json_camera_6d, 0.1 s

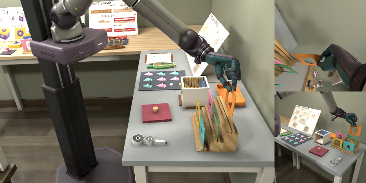R 317 -13 842, 8 92 -38, 96 -17 -21, 0, tips 15 40 124, 17 51 126, 7 44 66, -10 40 58, -21 40 53. Base. Camera 669, -8 -86 -50
{"arm": {"position": [0.317, -0.013, 0.842], "rotation": [0.252, 0.347, 0.903, 0.964, -0.168, -0.205], "gripper": 0.000, "thumb": [0.015, 0.040, 0.124], "index": [0.017, 0.051, 0.126], "middle": [0.007, 0.044, 0.066], "ring": [-0.010, 0.040, 0.058], "little": [-0.021, 0.040, 0.053]}, "base": [0.000, 0.000, 0.000]}

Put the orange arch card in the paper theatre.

{"arm": {"position": [0.304, -0.056, 0.873], "rotation": [0.251, 0.346, 0.904, 0.965, -0.165, -0.205], "gripper": 0.000, "thumb": [0.017, 0.051, 0.120], "index": [0.019, 0.041, 0.122], "middle": [0.007, 0.044, 0.064], "ring": [-0.010, 0.040, 0.058], "little": [-0.021, 0.041, 0.051]}, "base": [0.000, 0.000, 0.000]}
